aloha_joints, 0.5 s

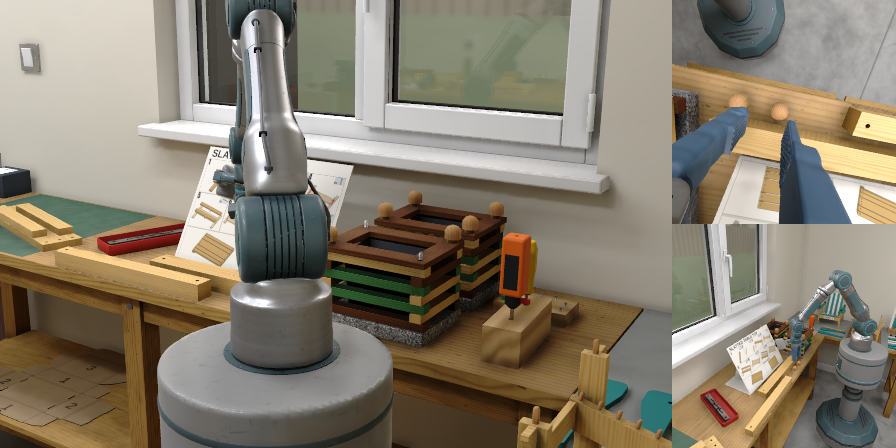R joints -24 33 109 0 38 48, 503 206 95, -1 -1 -100, 41 91 -1, 45. Torso joints 133. Base. Camera -1107 -351 647, 94 22 -27, 23 -97 0
[-0.413, 0.580, 1.904, -0.008, 0.666, 0.843, 0.50, 0.133, 0.000, 0.000, 0.000]

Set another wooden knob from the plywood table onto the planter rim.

[-0.436, 0.654, 1.900, -0.001, 0.589, 0.778, 0.50, 0.133, 0.000, 0.000, 0.000]
